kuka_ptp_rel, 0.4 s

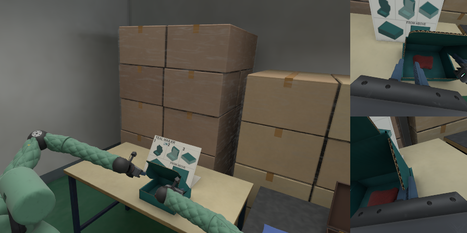R joints 121 75 -123 132 -155 73 92, 732 -443 118, 87 -31 -38, -34 -94 -1, 2. L joints 115 18 -100 115 55 -67 81, 726 -191 199, 74 -32 -59, -46 -89 -9, 27. Torso joints 444. Base. Camera -418 -616 926, 94 19 -28, 21 -98 5

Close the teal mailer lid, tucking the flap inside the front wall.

R: PTP_REL {A1 -0.03, A2 -0.03, A3 -0.02, A4 -0.07, A5 0.00, A6 -0.05, A7 0.01}
R: GRIP(0.0)
L: PTP_REL {A1 4.93, A2 -2.45, A3 3.83, A4 -7.85, A5 27.46, A6 1.74, A7 -42.52}
L: GRIP(39.1)
